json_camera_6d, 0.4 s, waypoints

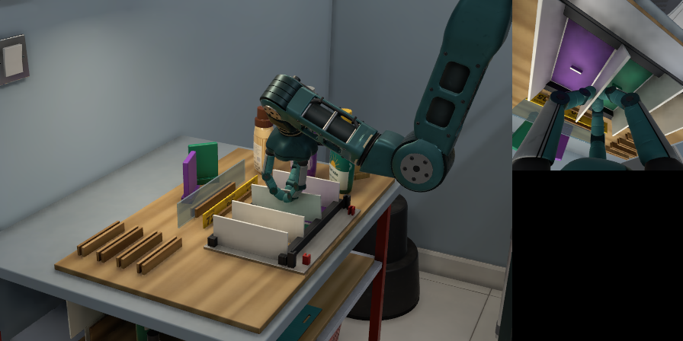R 58 47 1415, -10 88 47, -47 38 -80, 0, tips 0 -11 152, 6 3 152, -6 3 150. Base. Camera 1519, 0 -92 -38
{"arm": {"position": [0.058, 0.047, 1.415], "rotation": [0.879, 0.298, -0.373, -0.468, 0.381, -0.798], "gripper": 0.000, "thumb": [0.000, -0.011, 0.152], "index": [0.006, 0.003, 0.152], "middle": [-0.006, 0.003, 0.150]}, "base": [0.000, 0.000, 0.000]}

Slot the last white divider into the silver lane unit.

{"arm": {"position": [0.060, 0.052, 1.416], "rotation": [0.876, 0.318, -0.363, -0.469, 0.380, -0.798], "gripper": 0.012, "thumb": [0.000, 0.009, 0.141], "index": [-0.015, -0.009, 0.135], "middle": [0.013, -0.008, 0.136]}, "base": [0.001, 0.000, -0.001]}
